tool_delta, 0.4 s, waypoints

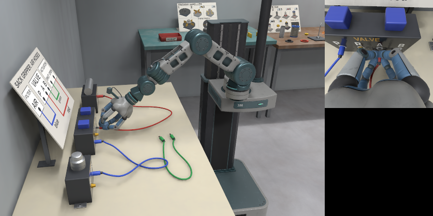R -266 686 1208, -74 65 -15, 31 54 78, 9, tips 0 -8 156, 9 0 157, 0 20 156, -16 0 155. Base. Camera 747, 0 45 89, 100 0 0

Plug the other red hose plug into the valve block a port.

R510492512500500500491t500518488i472500480m500473484r524500484 B500500500
